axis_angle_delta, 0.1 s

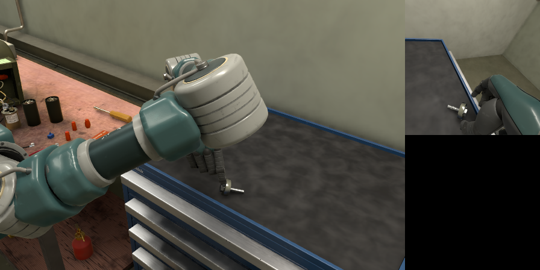R 427 -271 64, 20 -22 -95, -73 -68 0, 34, tips 15 13 124, 15 81 125, 6 44 75, -10 40 66, -21 39 59. Camera -85 -659 529, 65 56 -51, 65 -76 -1

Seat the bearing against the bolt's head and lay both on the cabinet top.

position: -0.5 0.4 3.5; gripper: 3.7; thumb: 0.0 -0.2 0.0; index: -0.1 0.1 0.0; middle: 0.0 0.0 0.0; ring: 0.0 0.0 0.0; little: 0.0 0.0 0.0
